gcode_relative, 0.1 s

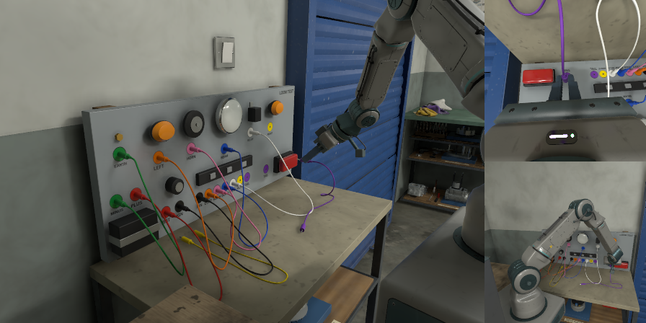R 635 -271 145, 69 17 -70, -24 97 1, 11. Base. Camera 8 620 453, 69 -67 -29, -69 -72 0

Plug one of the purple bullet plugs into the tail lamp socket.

G91 G1 X18.9 Y1.3 Z-1.5 A0.1 B-0.2 C-1.2 S0.0
